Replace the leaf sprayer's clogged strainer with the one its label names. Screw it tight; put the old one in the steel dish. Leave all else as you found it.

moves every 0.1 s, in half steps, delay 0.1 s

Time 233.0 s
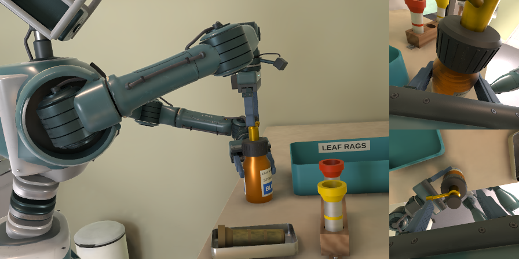C512 R532559541500600500497500400084e515509467 L533592537507534406400500492072e458557608

R500498500500394500500
R500502500500398500500
R500510500500422500500e500502500
R500520500500450500500e502508500
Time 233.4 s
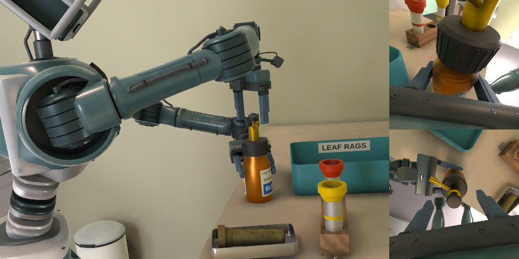C512 R532559541500600500567501426084e515511467 L533592537507534406400500492072e458557608

R500538500500472498500e506520500
R500556500500486500500e506528496
R500558500
R500548500
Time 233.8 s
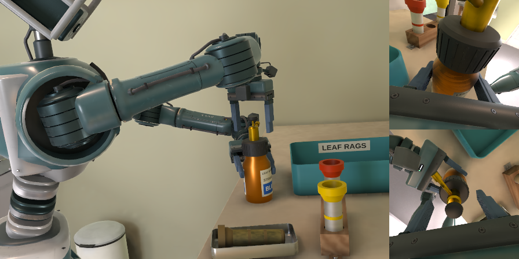C512 R532569541500600500580500440084e516517467 L533592537507534406400500492072e458557608

R500530500
R500518498
R500508500
hold
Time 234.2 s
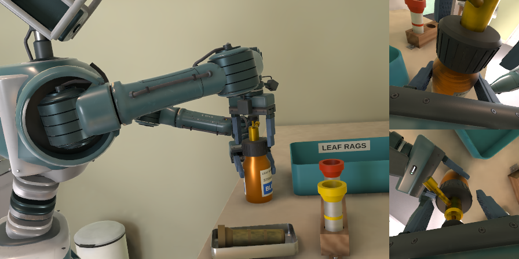C512 R532575541500600500580500440084e517519467 L533592537507534406400500492072e458557608

hold
hold
R498500500500500500460
R500500500500500500460
R500500500500500500460
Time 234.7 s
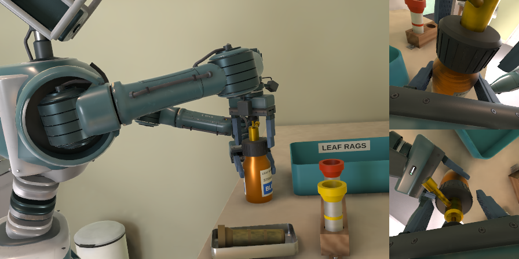C512 R532575541500600500580500440079e516519467 L533592537507534406400500492072e458557608

R500500500500500500460
R500500500500500500460
R500500500500500500490
R500500500500514500490
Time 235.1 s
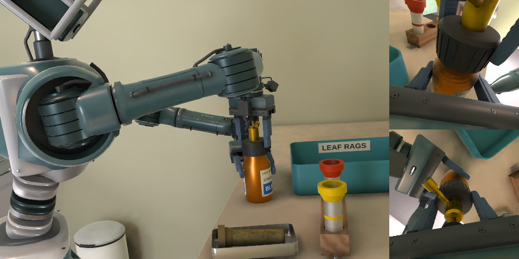C512 R532575541500600500580500440065e516519467 L533592537507534406400500492072e458557608

R500500500500538500490
R500500500500566500500
R498500500500590500500
R498500500500600500500
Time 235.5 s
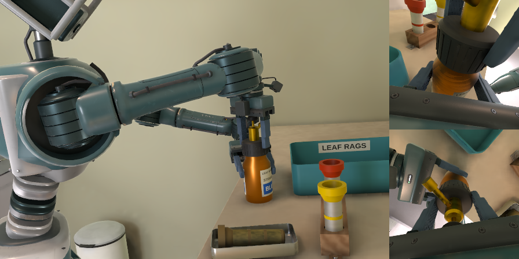C512 R532575541500600500553500415065e516518467 L533592537507534406400500493072e458557608

R500500500500604500500
R500500500498606500500
R500500500498604502500e496484504
R500500500500604500500
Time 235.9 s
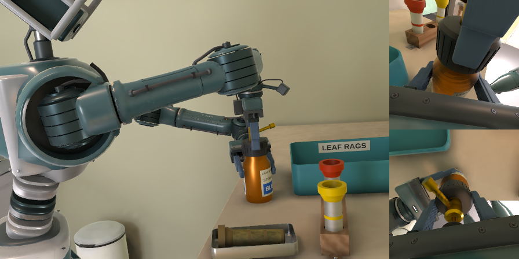C512 R532575541500600500477500403065e516516467 L533592537507534406400500493072e458557608

R500500500498606500500
R500500500498606502500
R500500500500604502500
R498500500500604500500
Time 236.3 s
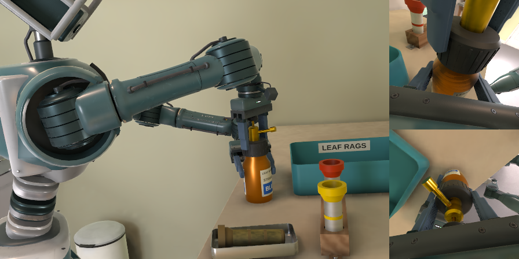C512 R532575541500600500415500448065e516514467 L533592537507534406400500493072e458557608

R500500500500604502500
R500500500500604502500
R500500500500606502500
R498500500500606502500
